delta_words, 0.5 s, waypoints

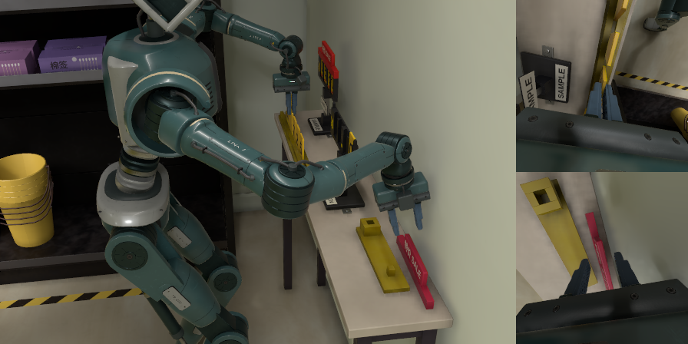R 312 796 1129, 24 97 2, 97 -24 7, 41. L 83 799 1789, 1 100 0, -99 1 -11, 5. Base. Camera 1674, -1 50 87, 100 3 0

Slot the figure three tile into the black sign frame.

R right 0 L right 2 up 82 near 10 ccw 12 close 5 B500500500
